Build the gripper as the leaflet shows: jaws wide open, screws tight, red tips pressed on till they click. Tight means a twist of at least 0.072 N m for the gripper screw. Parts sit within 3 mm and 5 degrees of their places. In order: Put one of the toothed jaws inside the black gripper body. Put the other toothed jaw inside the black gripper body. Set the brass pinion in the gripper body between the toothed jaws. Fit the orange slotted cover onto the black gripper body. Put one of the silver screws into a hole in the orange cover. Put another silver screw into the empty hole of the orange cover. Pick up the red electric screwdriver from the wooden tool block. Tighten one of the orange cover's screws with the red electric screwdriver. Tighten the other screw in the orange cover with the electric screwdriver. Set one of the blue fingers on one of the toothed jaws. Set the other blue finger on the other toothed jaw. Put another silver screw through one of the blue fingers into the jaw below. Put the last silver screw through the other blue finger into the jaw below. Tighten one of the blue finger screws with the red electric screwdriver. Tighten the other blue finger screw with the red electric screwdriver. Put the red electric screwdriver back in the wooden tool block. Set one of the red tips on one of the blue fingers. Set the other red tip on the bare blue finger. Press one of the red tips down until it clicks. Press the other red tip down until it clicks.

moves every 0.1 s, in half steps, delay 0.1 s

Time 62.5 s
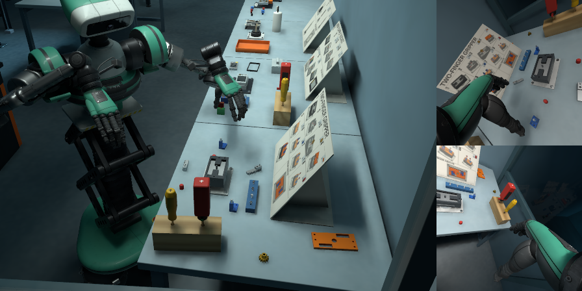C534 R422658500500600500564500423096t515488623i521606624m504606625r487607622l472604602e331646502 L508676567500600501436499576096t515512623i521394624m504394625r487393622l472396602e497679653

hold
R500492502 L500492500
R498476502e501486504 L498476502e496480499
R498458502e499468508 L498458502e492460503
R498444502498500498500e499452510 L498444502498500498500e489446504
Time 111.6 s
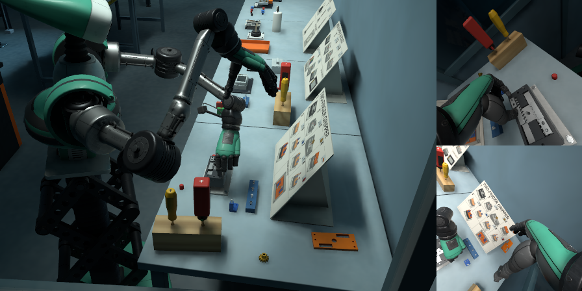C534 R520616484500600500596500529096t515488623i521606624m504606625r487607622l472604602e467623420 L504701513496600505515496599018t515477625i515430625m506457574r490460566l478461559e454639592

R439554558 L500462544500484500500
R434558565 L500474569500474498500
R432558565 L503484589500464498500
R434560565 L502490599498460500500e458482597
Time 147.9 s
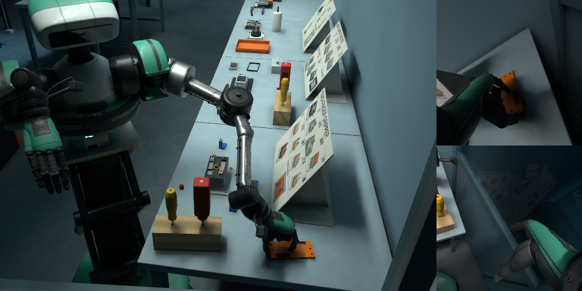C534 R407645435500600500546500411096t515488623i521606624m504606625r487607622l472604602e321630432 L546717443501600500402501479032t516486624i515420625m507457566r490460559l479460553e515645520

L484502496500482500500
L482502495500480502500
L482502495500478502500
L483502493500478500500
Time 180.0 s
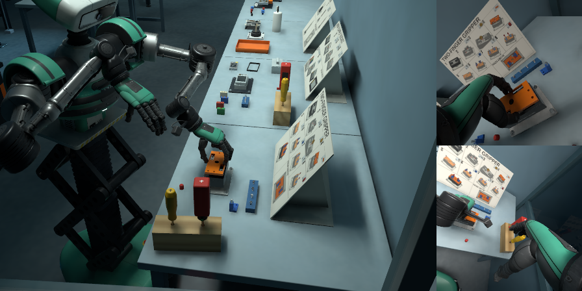C534 R449645493500600500591500458096t515488623i521606624m504606625r487607622l472604602e383629438 L499698523511599501402510516050t515485624i523421625m507419625r490458556l478462554e485643610

hold
L498502498
L501504496
L503504496
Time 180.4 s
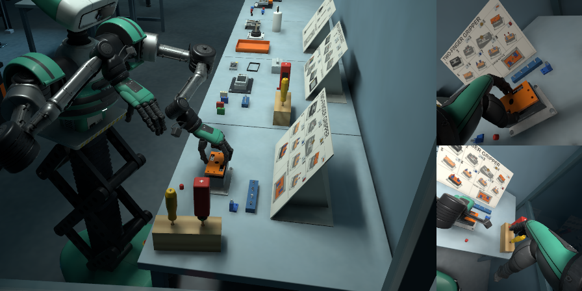C534 R449645493500600500591500458096t515488623i521606624m504606625r487607622l472604602e383629438 L499699523512599501402511515050t515485624i523421625m507419625r490458556l478462554e485643609

L504502499
L504498501
L503498505498500500500
hold
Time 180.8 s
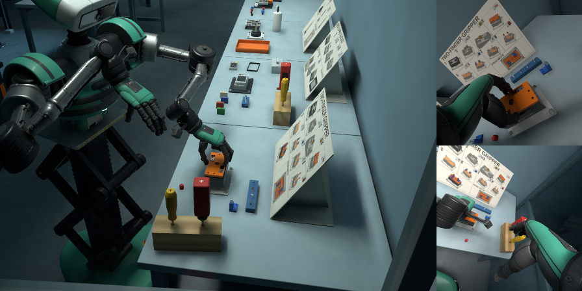C534 R449645493500600500591500458096t515488623i521606624m504606625r487607622l472604602e383629438 L499700522511599502402511515050t515485624i523422625m507419625r490458556l478462554e485643609

L501500504
L499500504
L497500504
L498500502
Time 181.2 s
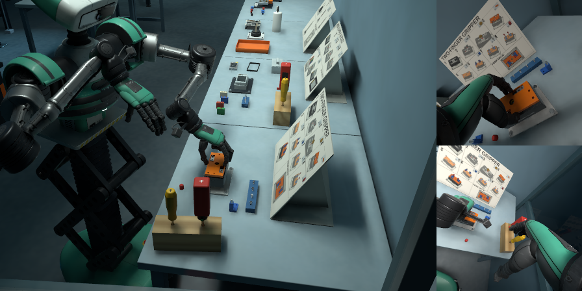C534 R449645493500600500591500458096t515488623i521606624m504606625r487607622l472604602e383629438 L499700523511599501402511515050t516485624i523422625m507419625r490458556l478462554e485644610

L498500500
hold
L500500500
L502502500
hold
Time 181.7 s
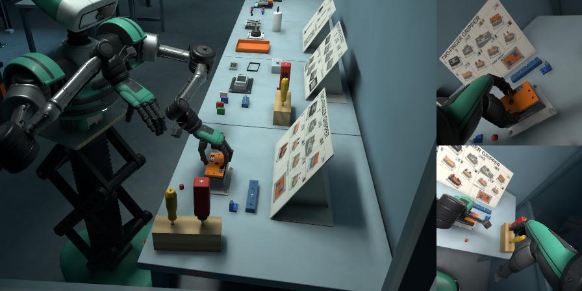C534 R449645493500600500591500458096t515488623i521606624m504606625r487607622l472604602e383629438 L499700523511599501402511515050t516485624i523422625m507419625r490458556l478462554e485644610

hold
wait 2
L500500500
L500502500
L500504500
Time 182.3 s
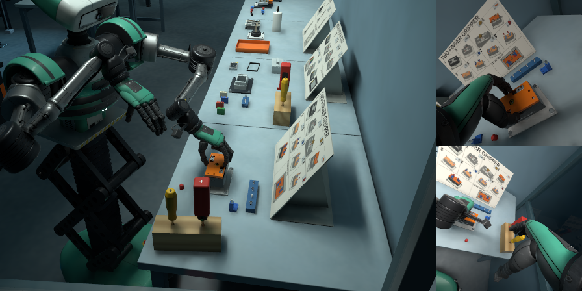C534 R449645493500600500591500458096t515488623i521606624m504606625r487607622l472604602e383629438 L499701523511599501402511515050t515485624i523422625m507419625r490458556l478462554e485644610

hold
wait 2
L500502500t500493499i500503500m500504499
Lt501500500i500499500m500500501
Lt500501500m500499500
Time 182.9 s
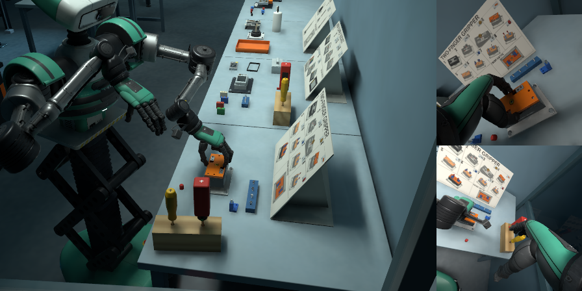C534 R449645493500600500591500458096t515488623i521606624m504606625r487607622l472604602e383629438 L499701523512599501402511515050t515485624i523422625m507419625r490458556l478462554e484644610

Lt500502500i500498500m500498500
Lt500502500i500497500m500497500
Lt500503500i500496500m500496500
Lt500508500i500489500m500492500r500501503l500500502
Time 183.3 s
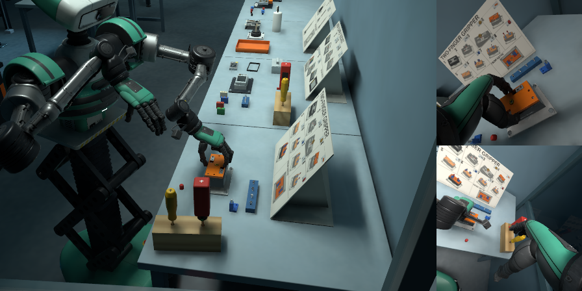C534 R449645493500600500591500458096t515488623i521606624m504606625r487607622l472604602e383629438 L499701523512599501402511515054t515488624i523420625m507418625r490458556l478462554e484644610

Li501488500m500494500r500501504
Li501492500r500503505l500499504
Li500499500m499499500r500501506l501499503
Li500502500l501499503
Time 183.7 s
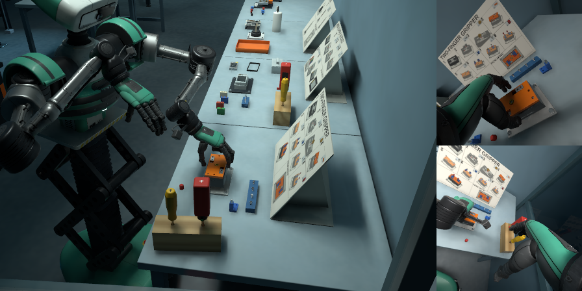C534 R449645493500600500591500458096t515488623i521606624m504606625r487607622l472604602e383629438 L499702523511599501402511515070t515495624i524409625m507411625r490460560l478462556e484644610

Lr500499503
Lr500500502
Lr500500502
Lr500500501
hold
Ri501500500r500492501l500499501
Ri502500500m501500500r500462496l502480507
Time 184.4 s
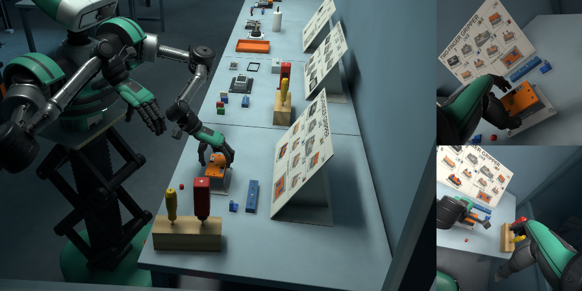C534 R449645493500600500591500458096t515488623i521606624m504606625r487607622l472604602e383629438 L499701523511599501402511515070t515496624i524410625m506411625r490460566l479461559e484644610

Rm502500500r502437471l505448499
Ri502500500m502500500r502445450l507437471
Rr502472451l505457452
Rr501495472l502486460
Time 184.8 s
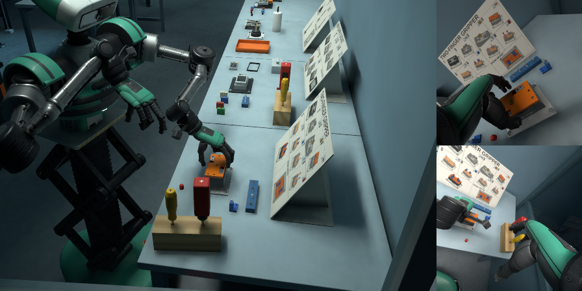C534 R449645493500600500591500458096t515488623i523605624m506606625r489545596l477553601e383629438 L499701523511599501402511515070t515496624i524410625m506411625r490460566l479461559e484644610

Rl501500484
Rr500501497l501500498
R510508499t500505501i500491501m500494500r500500498l500500497 L500490500e504488499
R531522498500496500500t500511501i500486501m500489500 L500474500
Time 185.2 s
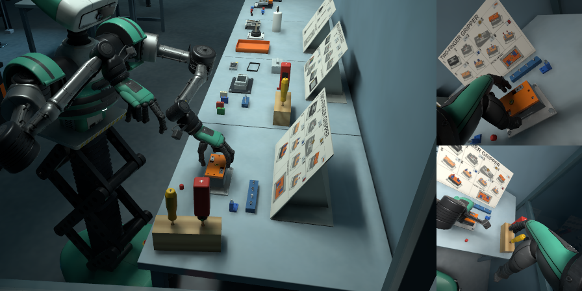C534 R449645493500600500591500458096t515488623i524605624m506606625r490540568l479538563e383629438 L499701523511599501402511515070t515496624i524410625m506411625r490460566l479461559e484644610

R555538496500494500500t500511501i500486500m500488500 L504462515500502500500
R574550495500492500500t500513500i500489500m500488500 L510454540500506502500
R586560494500490500500t500512500i500488500m500488500l501500500 L518454569501510504500
R589564497500490498500t500513500i500487500m500488500 L523454590501512504500
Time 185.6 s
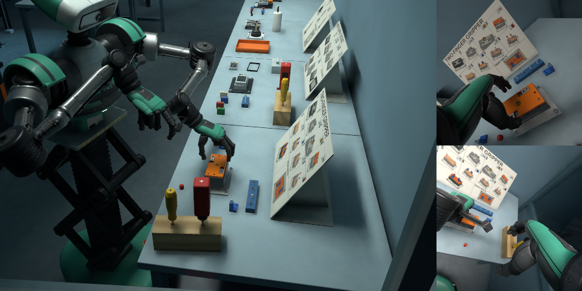C534 R459652492499600500592501461076t515500624i524589625m506593625r490540566l478539560e387633439 L500695526511599501402511517070t515496624i524410625m506411625r490460566l479461559e485640614

R588564495500490498500t500513500i500488500m500488500 L524458600501512506500e476464620
R588562495500492498500t500512500i500488500m500488500 L524458600501512506500
R588562493500492498500t500510500i500488500m500488500 L524458599501514506500
R588564493500490498500t500509500i500488500m500488500 L524458599501514506500
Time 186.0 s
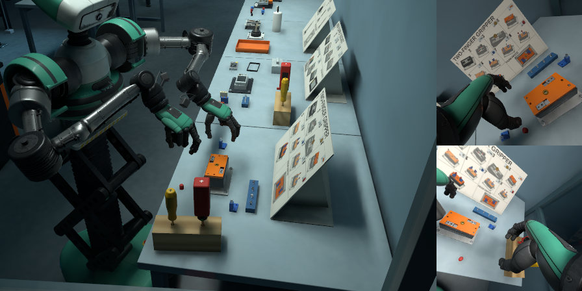C534 R477665491499600500595501467045t515516624i524574625m506578625r490540566l479539560e394639442 L505686545507600500403507525070t515496624i524410625m506411625r490460566l479461559e481634637

R588564493501490496500t500509500i500495500m500488500 L526460601499514506500
R588562493499490496500t500510500i500496500m500495500 L526460601501512504500
R588562493498490498500t500503500m500495500 L524460600501512504500
R590562493500490498500t500504500 L524458599501514506500
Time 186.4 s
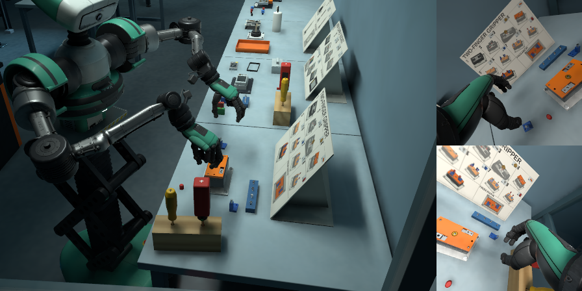C534 R495678489499600500597501474023t515527624i524564626m506564626r490540566l479539560e402644447 L509678565504600500406504534070t515496624i524410625m506411625r490460566l479461559e468630658

R590562493501492496500t500502499i500498499m500498499 L520464584499512506500
R588564493501492496500t501512497i499494498m500494498r500500498l500500498 L515474561499508504500
R588562493500492498500t500501500i500499500m500499500r500501500l500501500 L509486536
R590562493500490498500t500507498i499497499m500496499r500500499l500500499 L504494515502502500500
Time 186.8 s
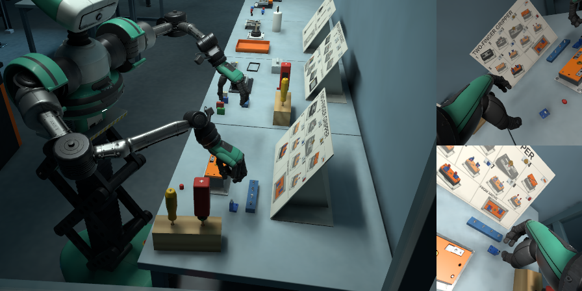C534 R513691487499600500598501481014t515532624i524561625m506561625r490540566l479539559e413648456 L513671582500600499409501541070t515496624i524410625m506411625r490460566l479461559e454628670

R576560495501492496500t499496502i500503501m500503501r500500501l500500501 L502498502
R547554497
R521538497498498498500
R506516499
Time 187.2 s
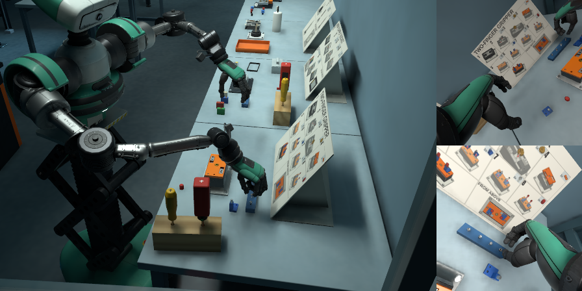C534 R528704486499600501599501486013t515533624i523561625m506561625r490540566l478539559e422650467 L514670584500600500409500542070t515496624i524410625m506411625r490460566l479461559e453628671

hold
R500500500500500498500
hold
R500500500
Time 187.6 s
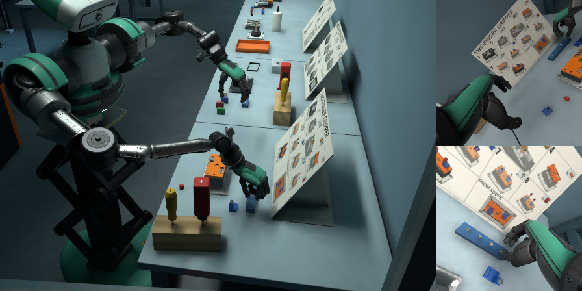C534 R528706486500600500599500487015t515532625i523562625m506562625r490540566l478539560e422651468 L514670584500600500409500542070t515496624i524410625m506411625r490460566l479461559e453628671

hold
hold
R496514499
R492528501
R492534501
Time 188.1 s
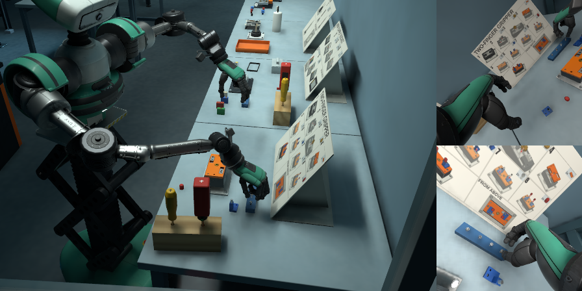C534 R528706486500600500599500487015t515532625i523562625m506562625r490540566l478539560e422651468 L514670584500600500409500542070t515496624i524410625m506411625r490460566l479461559e453628671

R496528499
R498522498
R500514500
hold
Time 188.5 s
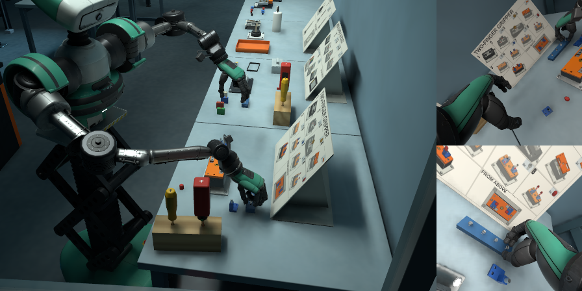C534 R527712486500600500599500487015t515532625i523561625m506562625r490540566l478539560e422654468 L514670584500600500409500542070t515496624i524410625m506411625r490460566l479461559e453628671

Ri501502501
Rm501501501
hold
Ri501503501
hold
Rm500502501
Ri501504501
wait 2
R498508502i501505501
R498506502m500503501
R497502504
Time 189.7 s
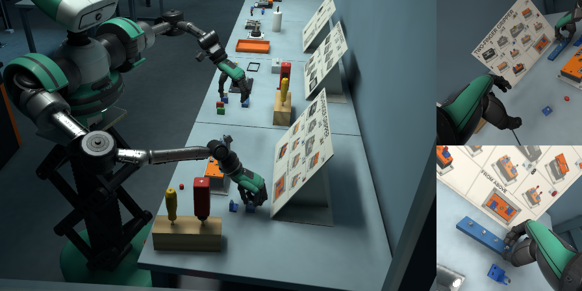C534 R527712486501600500599499486015t515531625i524562625m506562625r490540566l478539560e421654468 L514670584500600500409500542070t515496624i524410625m506411625r490460566l479461559e453628671

R495500503
R495498503
Ri499498500m500501501
Ri499497500m500500501
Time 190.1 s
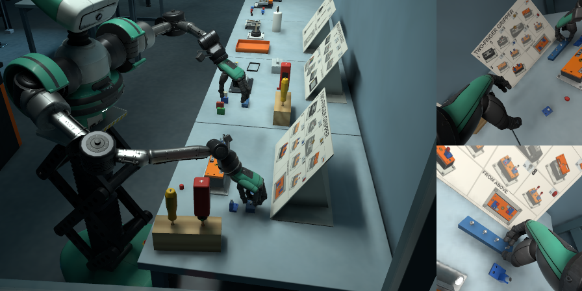C534 R527712487500600500599500487018t515531625i525565626m506564626r490540566l478539560e421654468 L514670584500600500409500542070t515496624i524410625m506411625r490460566l479461559e453628671

R500500500
R500502500m500499500
hold
Rm500499500
Rm500499500
Rt500504499i500496499m500496499
Rt500506499i500493499m500494499
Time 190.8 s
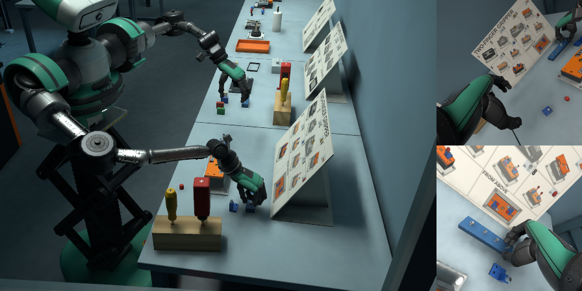C534 R527712487500600500599500487016t515531625i524562626m506563626r490540566l478539560e421654468 L514670584500600500409500542070t515496624i524410625m506411625r490460566l479461559e453628671

Rt500506500m500494500
Ri500495500m500495500
Rt500504500i500496500m500495500
Rt500499500i500496501m500500499
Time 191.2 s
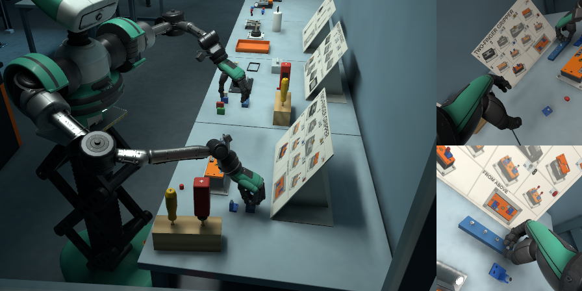C534 R527712487500600500599500487005t515537625i524556625m506557626r490540566l478539560e421654468 L514670584500600500409500542070t515496624i524410625m506411625r490460566l479461559e453628671

Rt500502499i500498500m500499499
Rt500506498m500498499r500500499l501500499
Ri500501499r500500497l501500497
Ri500500499m500497499
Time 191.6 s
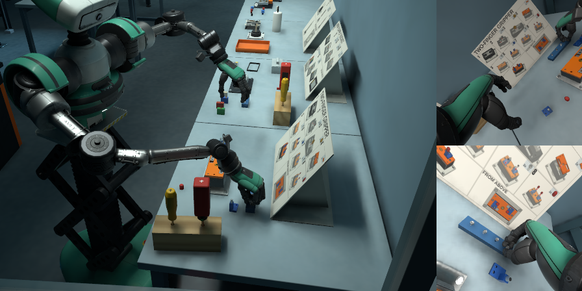C534 R527712487500600500599500487002t515538624i524553626m506556625r490540566l478539559e421654468 L514670584500600500409500542070t515496624i524410625m506411625r490460566l479461559e453628671

Rt500504499r500500497
Rt500503499i499499499r500501498l500501498
Rr500501498
hold
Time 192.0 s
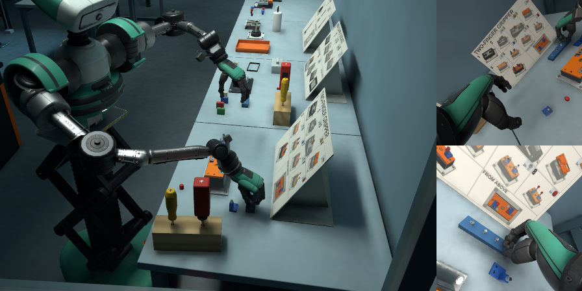C534 R527712487500600500599500487001t515539624i524554625m507556625r490540562l479539556e421654468 L514670584500600500409500542070t515496624i524410625m506411625r490460566l479461559e453628671

hold
hold
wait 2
Ri500499500m500498499l501499500
hold
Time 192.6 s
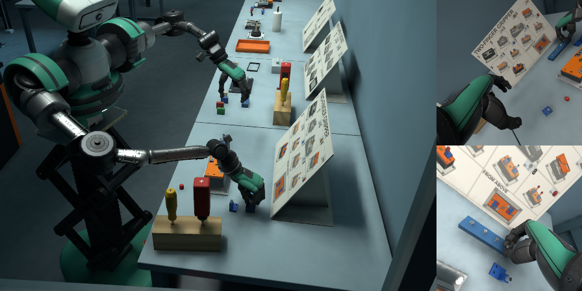C534 R527712487500600500599500487001t515539624i523554625m507556625r490541561l479540555e421654468 L514670584500600500409500542070t515496624i524410625m506411625r490460566l479461559e453628671

hold
Rm500498500
Rl501499500
Rm500499500
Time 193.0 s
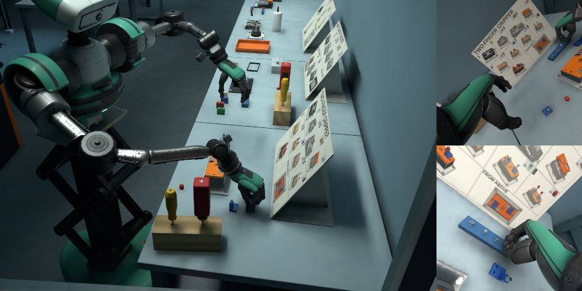C534 R527712487500600500599500487001t515539624i523554625m507556625r490541561l479539555e421654468 L514670584500600500409500542070t515496624i524410625m506411625r490460566l479461559e453628671

hold
hold
hold
R500484500
R498466502
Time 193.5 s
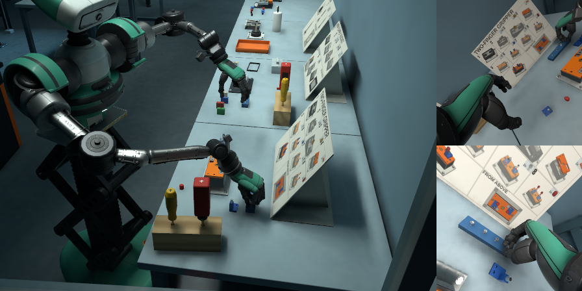C534 R527712487500600500599500487001t515539624i523554625m507556625r490541561l480538555e421654468 L514670584500600500409500542070t515496624i524410625m506411625r490460566l479461559e453628671

R484442510
R468428524l500500499
R451422533500502500500e477486466
R439430544
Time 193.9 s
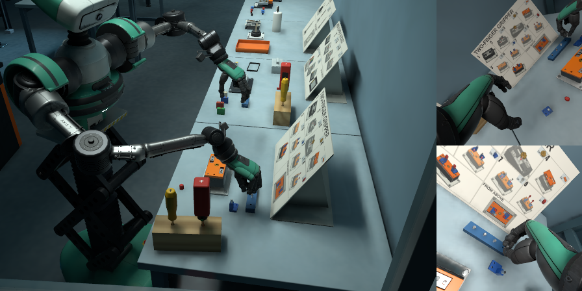C534 R523700490500600500599500486001t515539624i523554625m507557626r490541561l479538555e419650463 L514670584500600500409500542070t515496624i524410625m506411625r490460566l479461559e453628671

R428452552
R419476559l500499500
R412494564502502502500
R414500562
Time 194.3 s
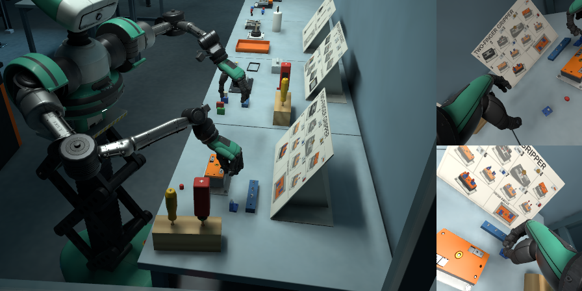C534 R508692500501600500599499485001t515539624i523554625m507557626r490541561l479538555e413649457 L514670584500600500409500542070t515496624i524410625m506411625r490460566l479461559e453628671

R436514547
R462526527
R484524512
R495510503500500502500
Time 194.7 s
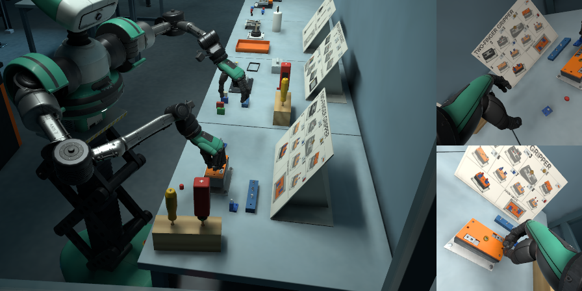C534 R496695509501600500599499484001t515539624i523554625m507557626r490541561l479537555e409652455 L514670584500600500409500542070t515496624i524410625m506411625r490460566l479461559e453628671

hold
hold
hold
hold
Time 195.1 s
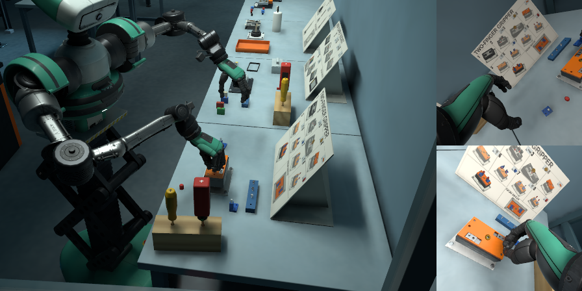C534 R496695509500600500599500484001t515539624i523554625m507557626r490541561l479537555e409652455 L514670584500600500409500542070t515496624i524410625m506411625r490460566l479461559e453628671

hold
R502502500
R502504498
R502506498
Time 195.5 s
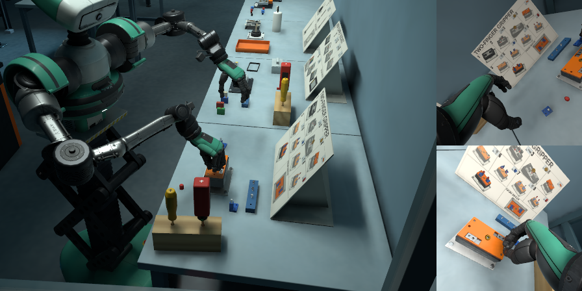C534 R497696509500600500599500484001t515539624i523554625m507557626r490541561l479537555e409652455 L514670584500600500409500542070t515496624i524410625m506411625r490460566l479461559e453628671

R502508498
R502506498
R502504498
R502504498
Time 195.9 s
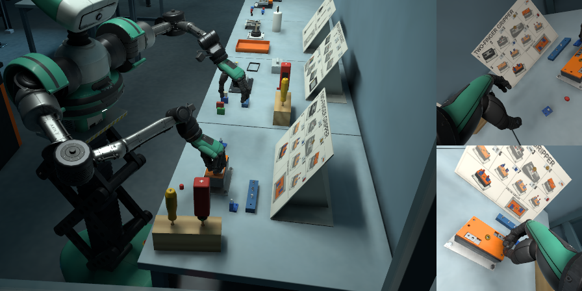C534 R497697508500600500599500484001t515539624i523554625m507557626r490541561l479537555e409653455 L514670584500600500409500542070t515496624i524410625m506411625r490460566l479461559e453628671

R500504500
hold
hold
hold
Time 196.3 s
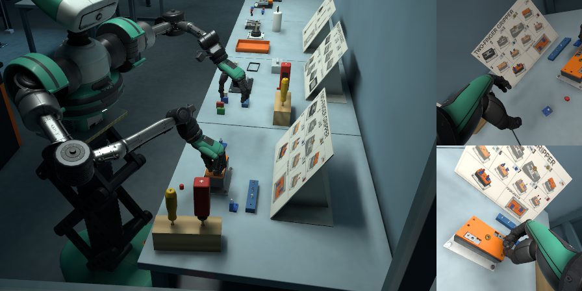C534 R497698508500600500599500484001t515539624i523554625m507557626r490541561l479537555e409653455 L514670584500600500409500542070t515496624i524410625m506411625r490460566l479461559e453628671

hold
hold
hold
hold
Rt500499500i500501500m500501500
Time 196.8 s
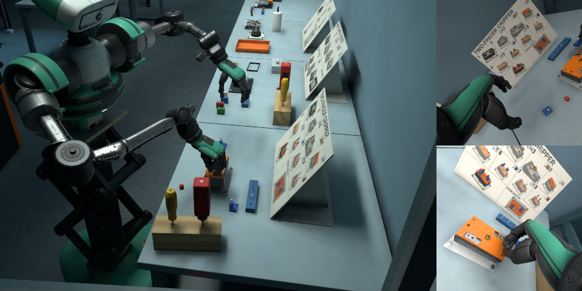C534 R497698508500600500599500484001t515539624i523554625m507557626r490541561l479537555e409653455 L514670584500600500409500542070t515496624i524410625m506411625r490460566l479461559e453628671

hold
Rt501499500i500501500
Rt501499500i500501500m501501500
Rt500499500i500501500
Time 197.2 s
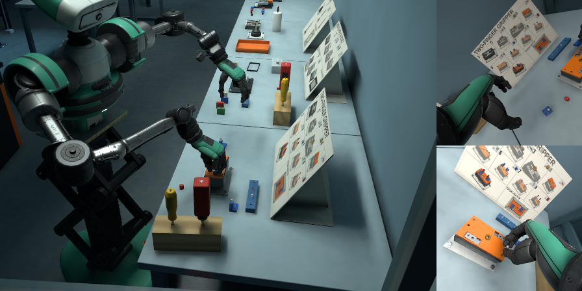C534 R497698508500600500599500484003t515538624i524555625m507558626r490541561l479537555e409653455 L514670584500600500409500542070t515496624i524410625m506411625r490460566l479461559e453628671

Rt499498500i500501500
Ri500501500m500501500
Rt499498500i500501500
Ri500501500m500501500
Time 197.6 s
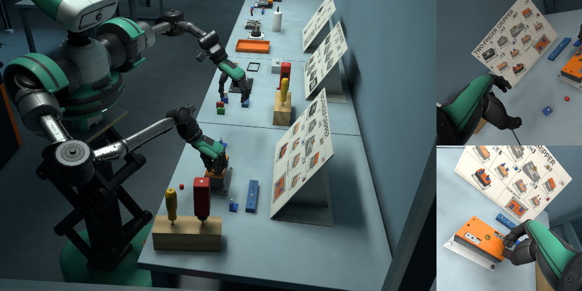C534 R497698508500600500599500484006t515536624i524556625m508559626r490541561l479537555e409653455 L514670584500600500409500542070t515496624i524410625m506411625r490460566l479461559e453628671

Ri500502500m500501500
Rm500501500
Rm500501500
R500498500i499500500m500501500
R500488500i499499500
R500478500
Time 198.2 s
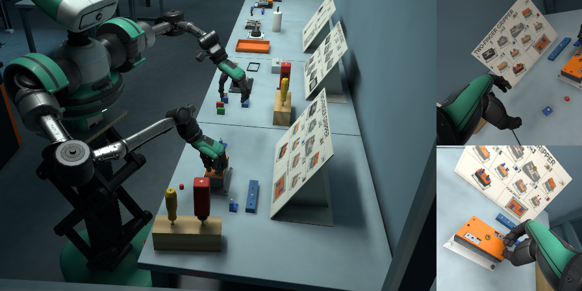C534 R497698508500600500599500484009t515535624i523558625m508561626r490541561l479537555e409653455 L514670584500600500409500542070t515496624i524410625m506411625r490460566l479461559e453628671

R500472500t500499500
R498472500i500501500
R498482500
hold
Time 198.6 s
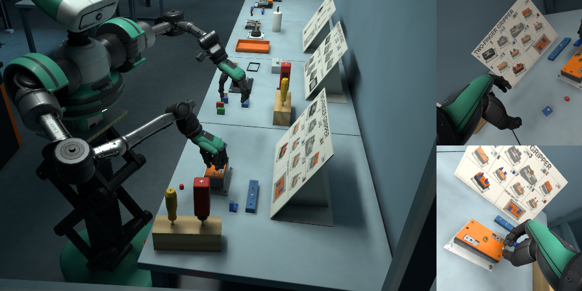C534 R497693508500600500599500484010t515534624i523557625m508561626r490541561l479537555e410651455 L514670584500600500409500542070t515496624i524410625m506411625r490460566l479461559e453628671

Ri499500500
Ri499499500
Ri500499500m499500499r500500501l500501501
Ri501501500r500500502l500500501
Rt500497500i502505500m499502499r500499503l500500502
Rt500491500i501510500m500508500r500499503
Rt500486500i501513500m500512500r500500502
